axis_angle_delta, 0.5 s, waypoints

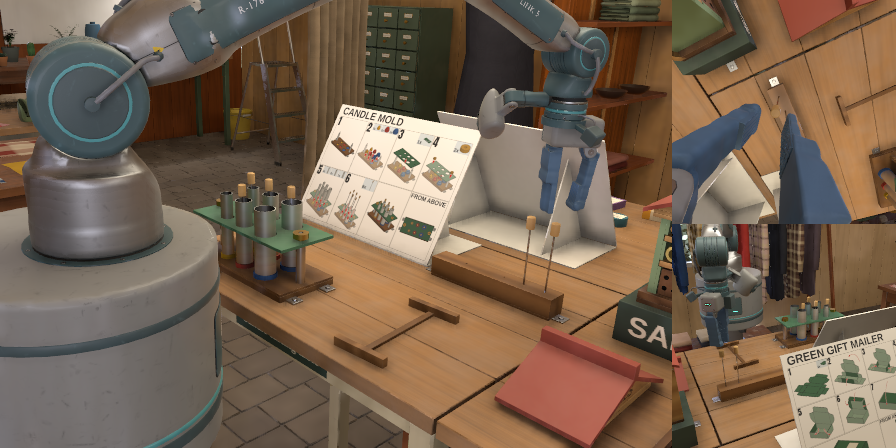R 744 74 202, -1 0 -100, -96 27 1, 30. Base. Camera 60 -791 522, 31 89 -33, 95 -32 3

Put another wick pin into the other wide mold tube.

position: 0.4 -0.3 -4.5; rotation: -0.37 -0.92 -0.08 0.5
base: 0.0 0.0 0.0
